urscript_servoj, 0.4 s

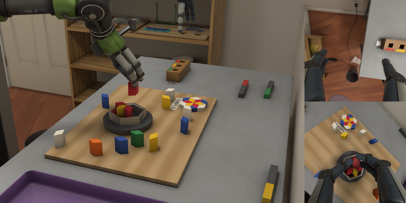R joints -23 -4 96 35 -86 49, 460 10 135, 46 22 -86, 74 -63 24, 11, tips 0 -14 145, 12 12 146, -12 16 147. L joints 51 25 64 27 -113 43, 433 585 147, 7 7 -99, 2 -100 -7, 126, tips 0 75 145, 12 -74 147, -12 -74 147. Torso joints 843. Camera 816 -798 491, -32 84 -43, 94 35 0
servoj([-0.3927, -0.0686, 1.6790, 0.6144, -1.5005, 0.8569]) # right
rq_move(234) # right
set_thumb([0.000, -0.014, 0.145]) # right
set_index([0.012, 0.012, 0.146]) # right
set_middle([-0.012, 0.016, 0.147]) # right
servoj([0.8950, 0.4324, 1.1170, 0.4714, -1.9762, 0.7548]) # left
rq_move(0) # left
set_thumb([0.000, 0.075, 0.145]) # left
set_index([0.012, -0.074, 0.147]) # left
set_middle([-0.012, -0.074, 0.147]) # left
set_torso([0.843])

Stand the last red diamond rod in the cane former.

servoj([-0.3907, -0.0671, 1.6261, 0.6183, -1.4576, 0.8228]) # right
rq_move(240) # right
set_thumb([0.000, -0.012, 0.145]) # right
set_index([0.012, 0.011, 0.146]) # right
set_middle([-0.012, 0.014, 0.146]) # right
servoj([0.8952, 0.4335, 1.1147, 0.4714, -1.9756, 0.7543]) # left
